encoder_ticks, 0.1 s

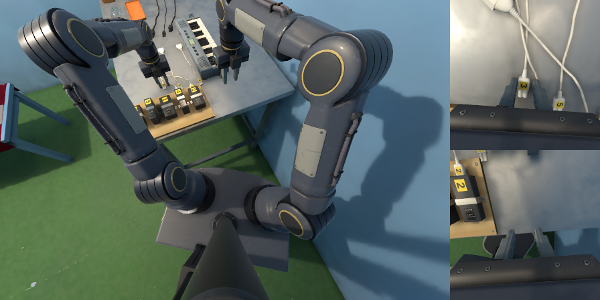R joints -40 48 -4 63 -13 81 6, 488 79 133, 0 0 -100, 56 -83 0, 34. L joints 16 34 -4 77 -18 63 23, 516 402 16, 0 -1 -100, 58 -82 1, 26. Torso joints 384. Camera 27 11 572, 35 7 -93, 19 -98 0
1588,2599,2003,2761,1902,2973,2121,34,2231,2436,2000,2925,1842,2769,2313,26,384

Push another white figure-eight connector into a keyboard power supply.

1588,2600,2003,2759,1902,2975,2120,34,2231,2437,1997,2925,1838,2761,2318,0,384
